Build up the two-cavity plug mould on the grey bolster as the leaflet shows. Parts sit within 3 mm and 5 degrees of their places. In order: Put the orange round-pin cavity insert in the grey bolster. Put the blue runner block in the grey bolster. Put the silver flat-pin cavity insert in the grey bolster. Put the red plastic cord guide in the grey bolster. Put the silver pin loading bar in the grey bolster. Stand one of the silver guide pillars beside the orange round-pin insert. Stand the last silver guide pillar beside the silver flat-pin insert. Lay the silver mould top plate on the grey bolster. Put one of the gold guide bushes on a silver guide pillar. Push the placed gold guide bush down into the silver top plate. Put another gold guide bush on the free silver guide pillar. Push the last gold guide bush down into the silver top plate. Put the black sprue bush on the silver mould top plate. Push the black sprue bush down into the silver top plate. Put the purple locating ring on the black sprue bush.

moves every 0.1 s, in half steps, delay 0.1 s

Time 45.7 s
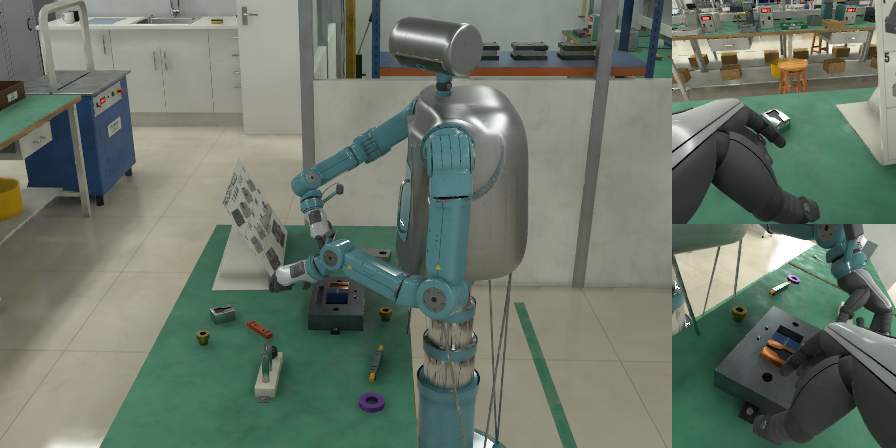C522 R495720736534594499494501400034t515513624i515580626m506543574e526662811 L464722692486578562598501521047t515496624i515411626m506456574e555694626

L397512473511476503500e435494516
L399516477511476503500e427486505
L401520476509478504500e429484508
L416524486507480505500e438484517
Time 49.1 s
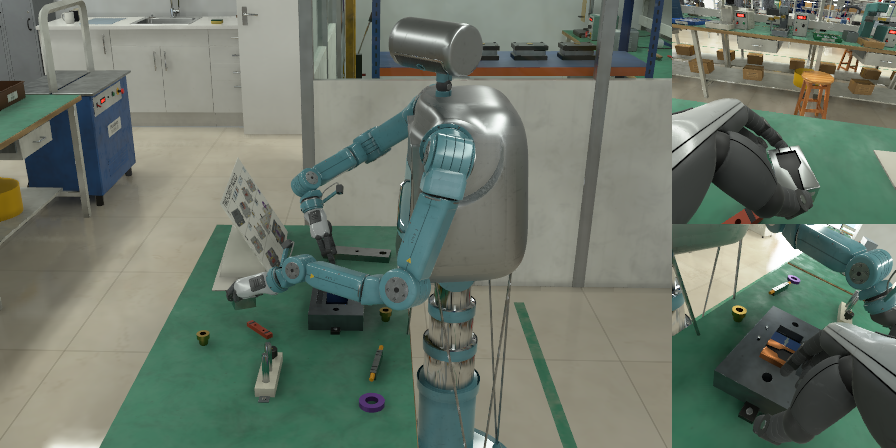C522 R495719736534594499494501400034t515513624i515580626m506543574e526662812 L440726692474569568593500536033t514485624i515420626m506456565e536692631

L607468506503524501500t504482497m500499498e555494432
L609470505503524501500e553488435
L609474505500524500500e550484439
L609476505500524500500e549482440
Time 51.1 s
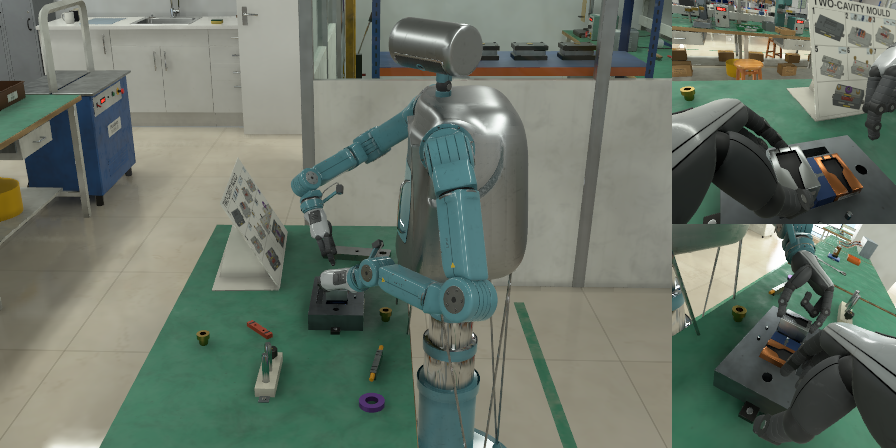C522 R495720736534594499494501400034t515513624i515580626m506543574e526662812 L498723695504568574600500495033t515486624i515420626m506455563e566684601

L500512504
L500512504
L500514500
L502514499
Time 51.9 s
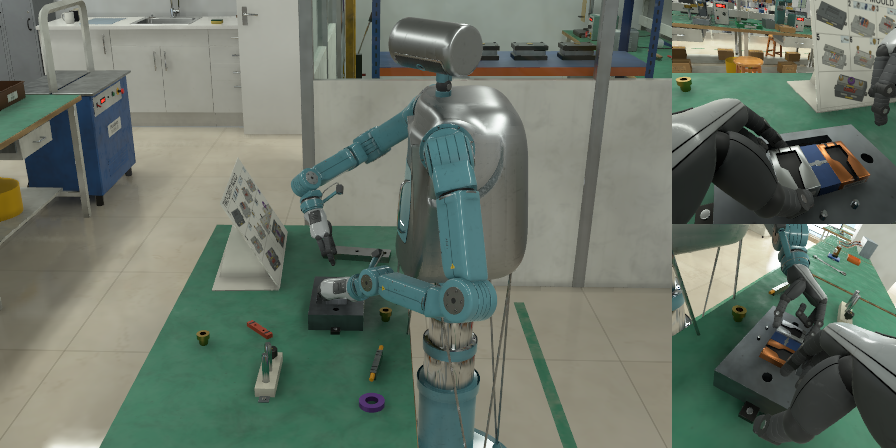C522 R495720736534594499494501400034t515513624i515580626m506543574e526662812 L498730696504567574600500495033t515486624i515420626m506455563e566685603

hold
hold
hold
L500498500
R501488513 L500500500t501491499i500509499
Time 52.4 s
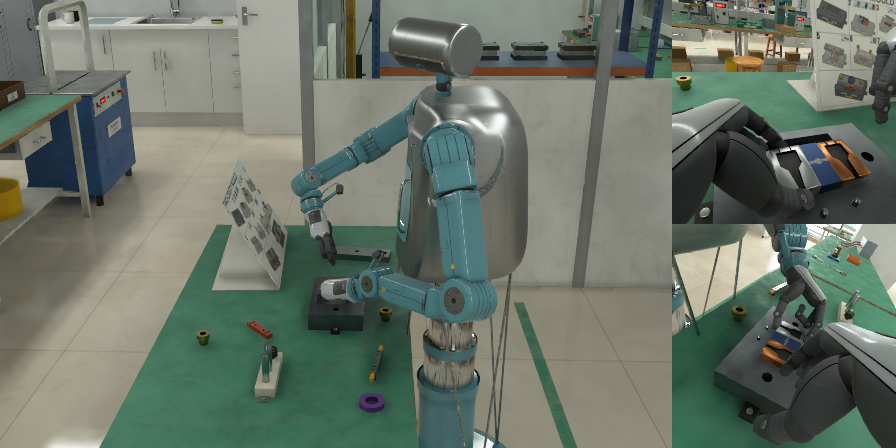C522 R495720736534594499494501400034t515513624i515580626m506543574e526662812 L498730696504567574600500495033t515486624i515420626m506455563e566685604

R502470540 L500502500t500499500i499500500
R504466571 Lt500501500i500499500
R507482597 Lt500501500i500498500
R505506598e538468543 Lt500502500i500498500
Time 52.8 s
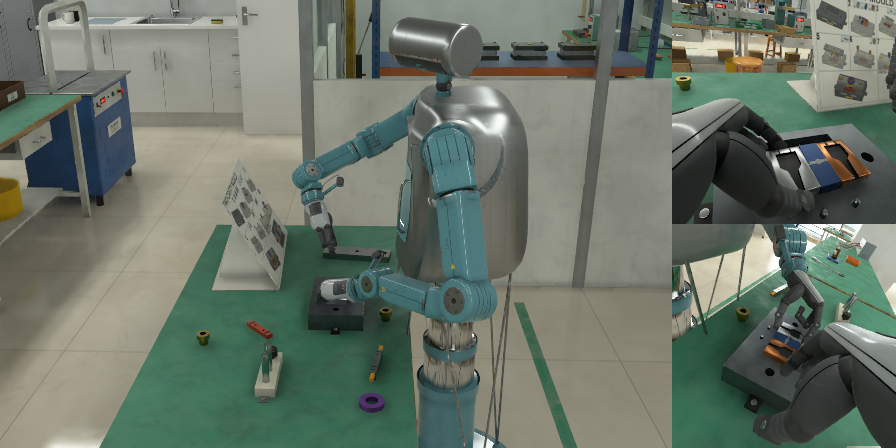C522 R496715744534594499494501400034t515513624i515580626m506543574e529658817 L498730696504567574600500495035t515487624i515419626m506455563e566685604

R503528579 L499498498t500503500i500497500
R501532550 L500488496t500509500i501491500m500501504
R501520522 L501474493m500501506
L498462480498504501500t500505500i500496500m500500506
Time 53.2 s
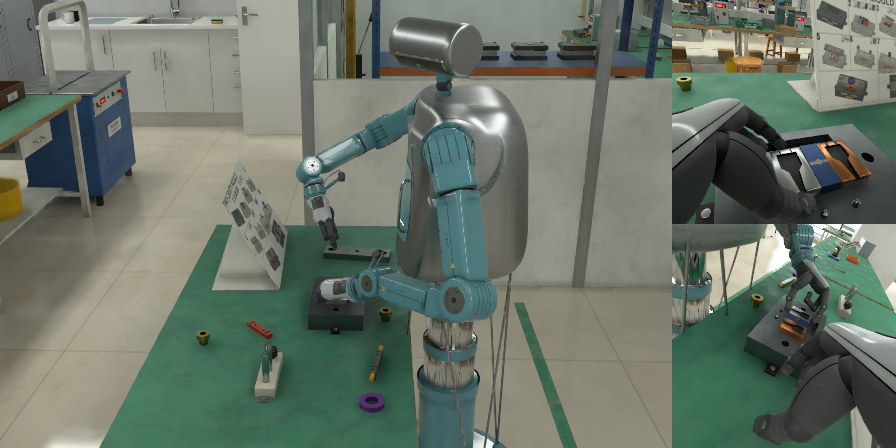C522 R497719761534594499494501400034t515513624i515580626m506543574e535654823 L498729695504567574600500495041t515491624i515414626m506455564e566685603

L490450462496510500500t500501500m500500506
L480448445494514501500i500501500m500500505
L474456430491516500500i500501500m500501504
L476476433492516502500
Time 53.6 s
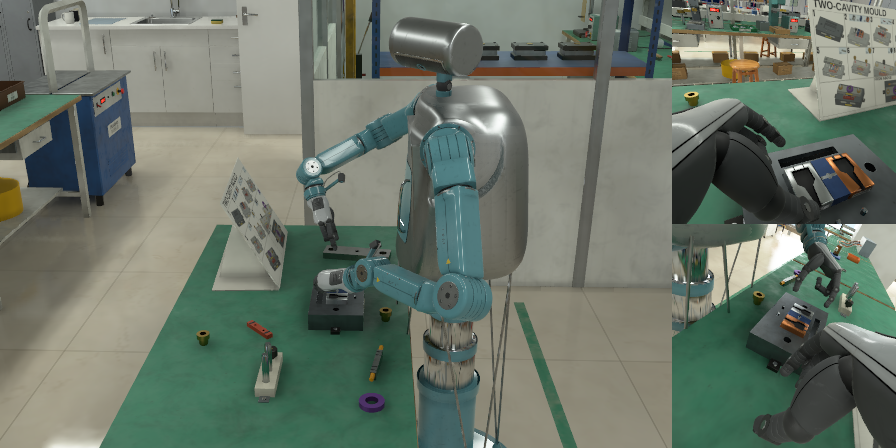C522 R497719761534594499494501400034t515513624i515580626m506543574e535654823 L496720688508570571599500489048t515496624i515410626m506456572e560678593

L481502446494514501500
L487514466496510500500m500500501
L493510483
hold
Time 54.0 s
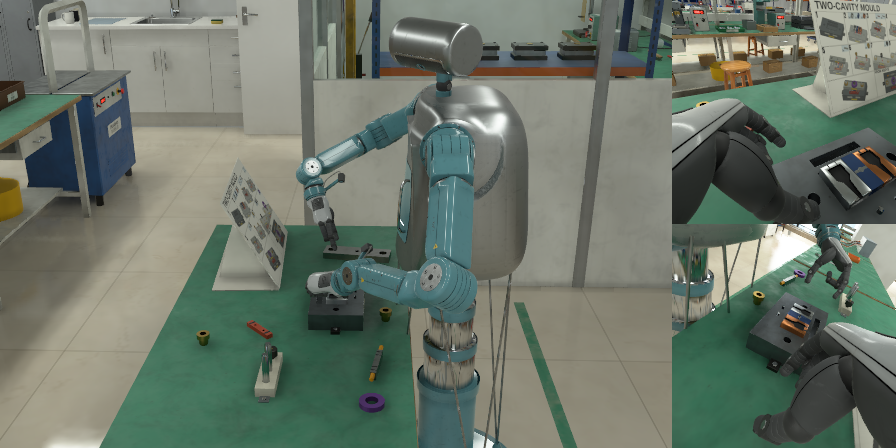C522 R497719761534594499494501400034t515513624i515580626m506543574e535654823 L492719676514573567598500480047t515496624i515411626m506457574e550665582

hold
L501500502 B499500500
B490501500
B476501500
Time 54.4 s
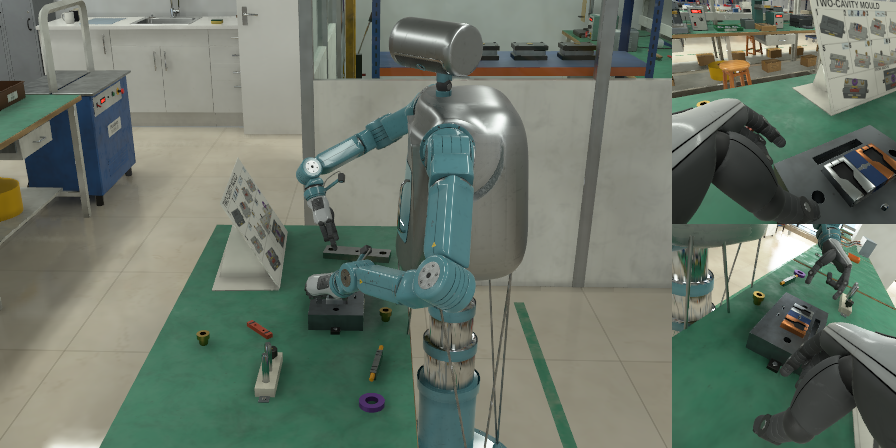C522 R497719761534594499494501400034t515513624i515580626m506543574e535654823 L492719676514573566598500479047t515496624i515411626m506457574e550665582

B461502501
B452502501
B451502501
B459501500
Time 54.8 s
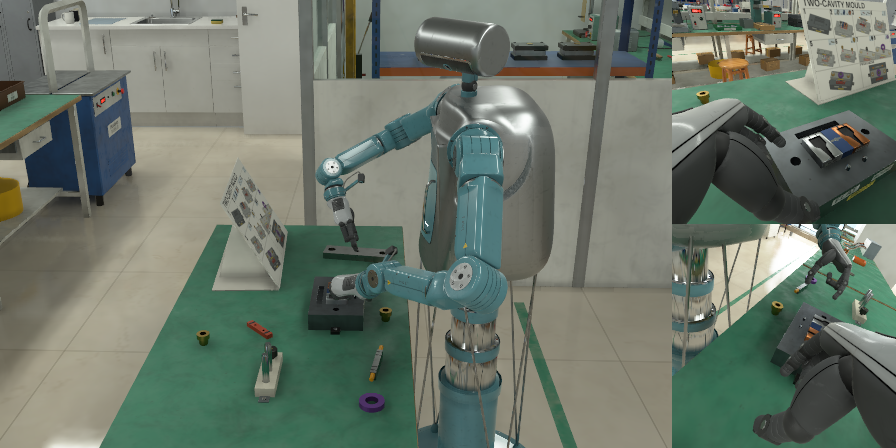C522 R514719759534594499494501400034t515513624i515580626m506543574e550654821 L510719674514573567598500479047t515496624i515411626m506457574e565665580

B474501500
hold
hold
hold
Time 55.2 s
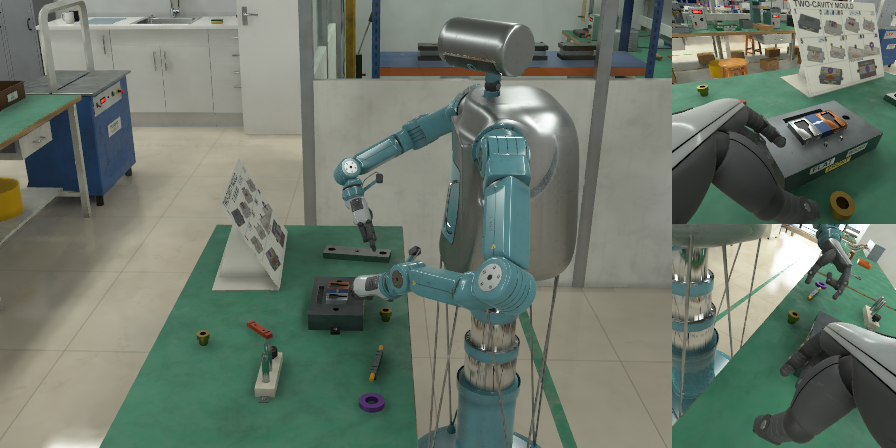C522 R524719758534594499494501400034t515513624i515580626m506543574e562654820 L519719673514573567598500479047t515496624i515411626m506457574e578665579

hold
hold
hold
hold
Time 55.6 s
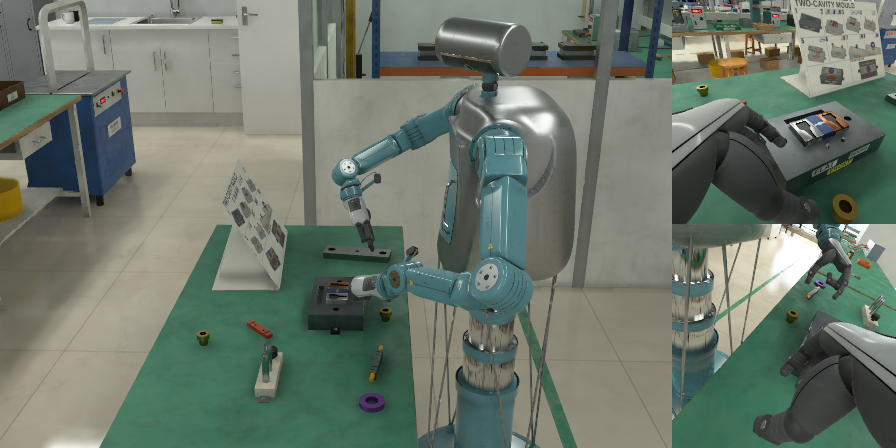C522 R523719758534594499494501400034t515513624i515580626m506543574e562654820 L519719673514573567598500479047t515496624i515411626m506457574e577665579

L475490505488508502500t500504500i500495500
L448480509476516507500t500510500i500490500
L428482511468520509500t500515499i500486499
L424494511467520510500i500489498
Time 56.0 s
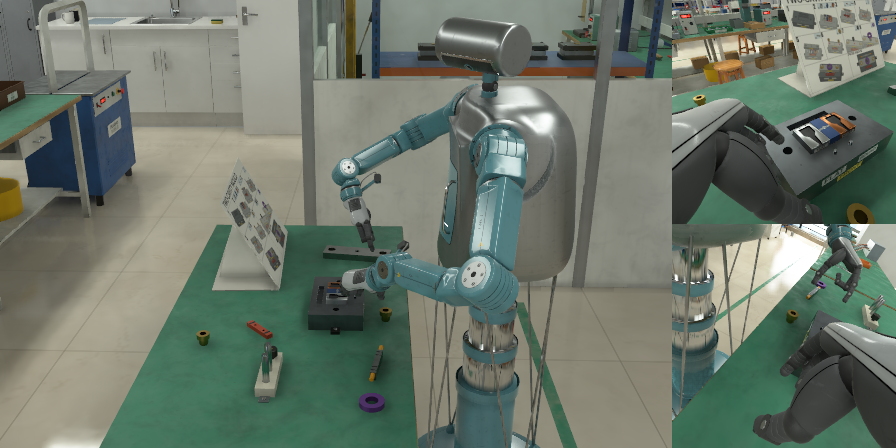C522 R523719758534594499494501400034t515513624i515580626m506543574e562654820 L514717674516579560597501474054t515500625i515405626m506457574e570665580

L425500513467520512500
L425504513468520513500
L425508513468520513500
L426510512469520515500
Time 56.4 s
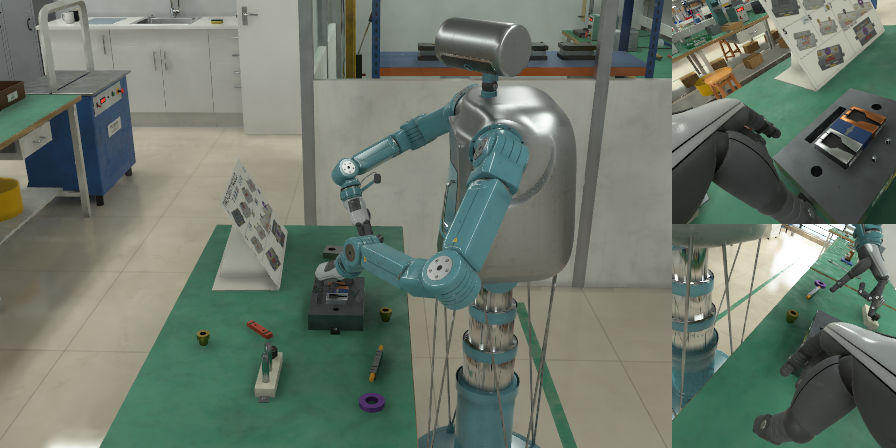C522 R523719758534594499494501400034t515513624i515580626m506543574e562654820 L496718676515593534591500458071t515511623i515394624m506457574e554666588

L426510512469520515500
L426510512469520518500
L426512512470520520500
L428516511472520520500
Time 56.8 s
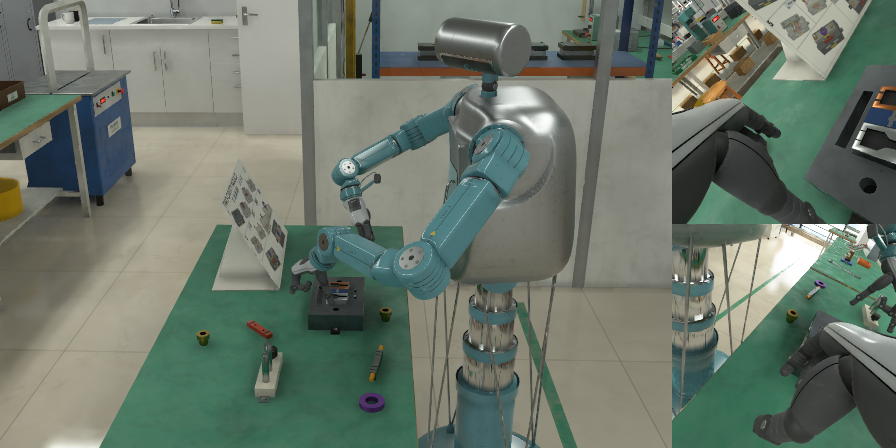C522 R523719758534594499494501400034t515513624i515580626m506543574e562654820 L480720678507599511584500445071t515511623i515394624m506457574e541666599

L430518510473520522500
L430520510473520522500
L432522509473520522500
L434526510474520524500
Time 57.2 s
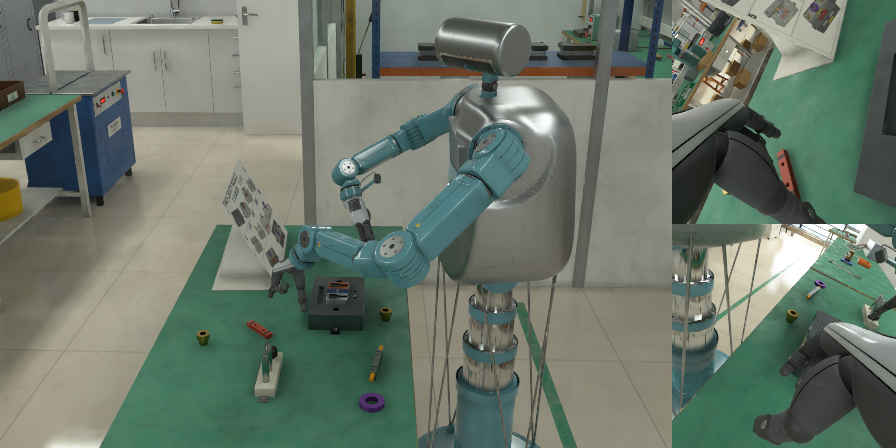C522 R523719758534594499494501400034t515513624i515580626m506543574e562654820 L464724679493599491574500433071t515511623i515394624m506457574e532665610

L439532507477520525500
L449532504481518523500
L470522501489510513500
L491508500497504506500
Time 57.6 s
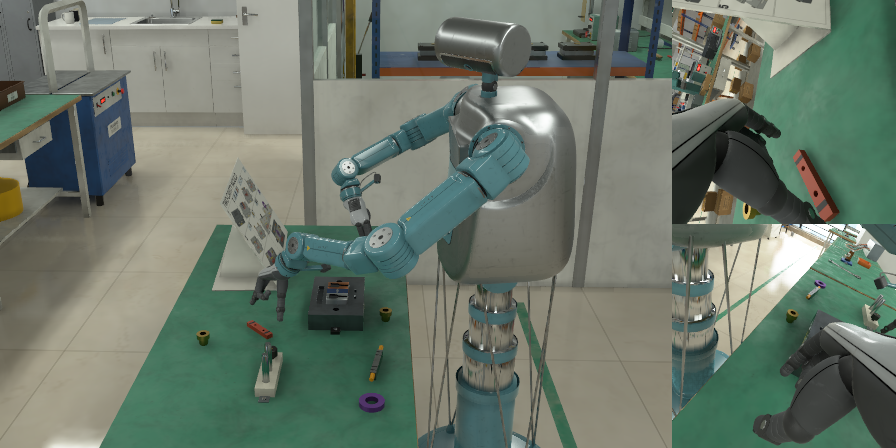C522 R523719758534594499494501400034t515513624i515580626m506543574e562654820 L452731680475594478565500424071t515511623i515394624m506457574e527664621

hold
L502500499500500500500
hold
hold
L494522494
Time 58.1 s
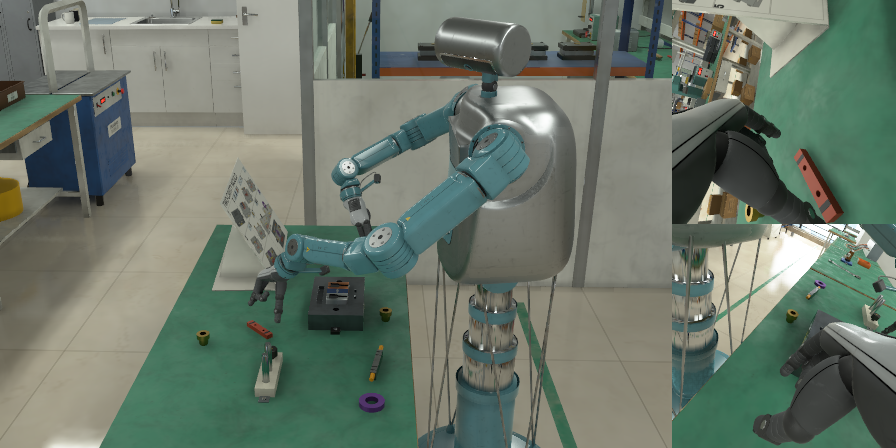C522 R523719758534594499494501400034t515513624i515580626m506543574e562654820 L452731680474594478564500423071t515511623i515394624m506457574e527665622

L489544488
L486554487e498506524
L487546489e496504525
L492526493e500502516
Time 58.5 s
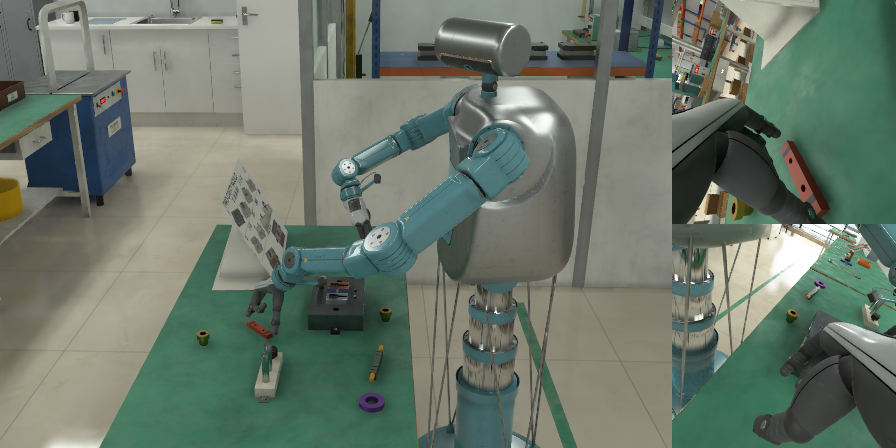C522 R523719758534594499494501400034t515513624i515580626m506543574e562654820 L449739678474594478564500423071t515511623i515394624m506457574e527666625

L498508497
hold
hold
hold
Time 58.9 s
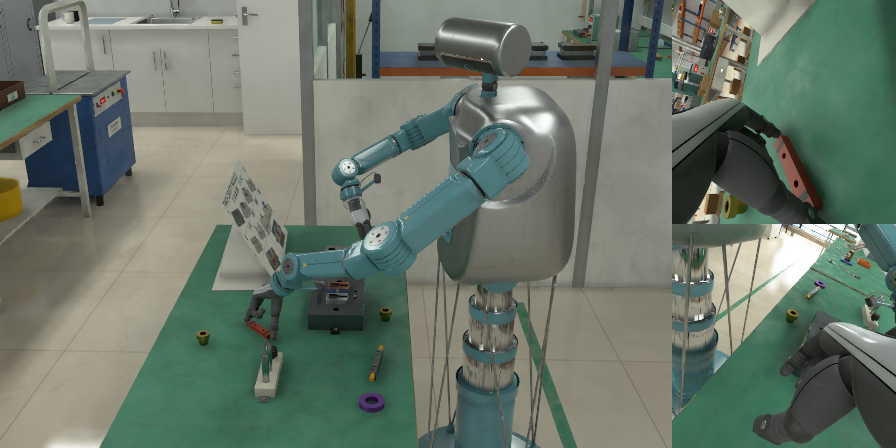C522 R523719758534594499494501400034t515513624i515580626m506543574e562654820 L449741677474594478564500423071t515511623i515394624m506457574e527666627

Lt500491501i500505502
Lt500487501i500511502
Lt500493500i500511501
Lt499500500i500501500
Lt500493502i500505502m500500499
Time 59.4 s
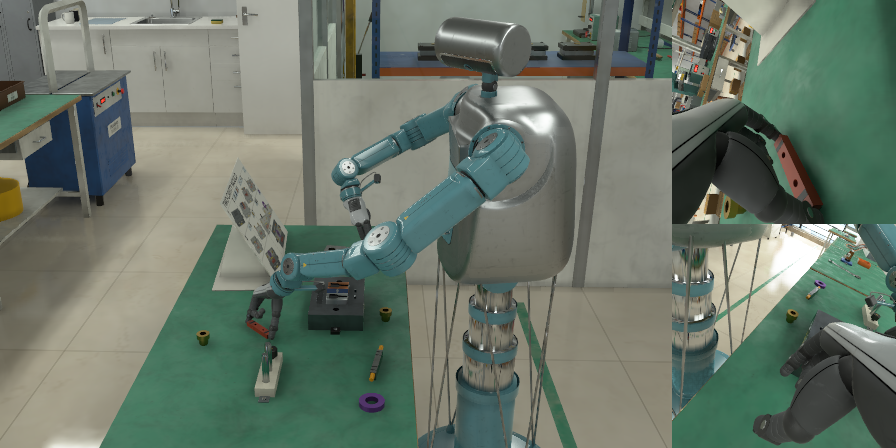C522 R523719758534594499494501400034t515513624i515580626m506543574e562654820 L449741677474594478564500423060t515504624i515402625m506457574e527666627

Lt500484502i500512503m500500497
Lt501479502i501520503
Lm500500497
L500494500t501481501m500500497
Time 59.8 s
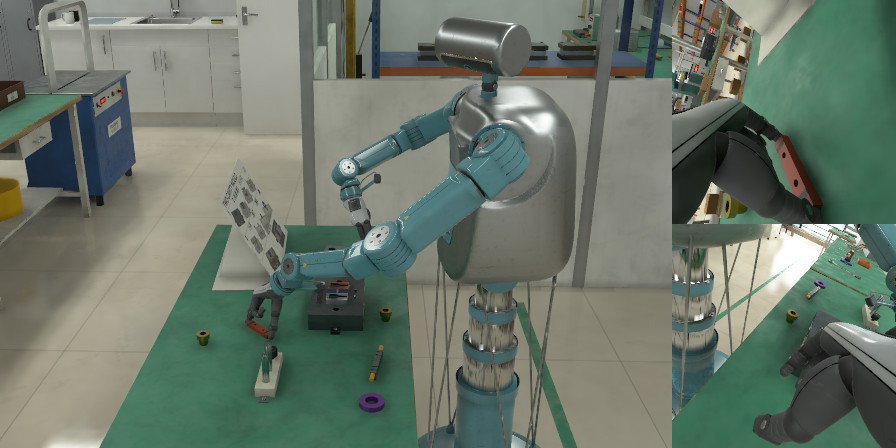C522 R523719758534594499494501400034t515513624i515580626m506543574e562654820 L449741677474594478564500423058t515502625i515402626m506457572e527666627

L501484502m500500497
L514468508500506500500i500519502m500500497
L540452518500516500500
L565448525500524500500m500500497
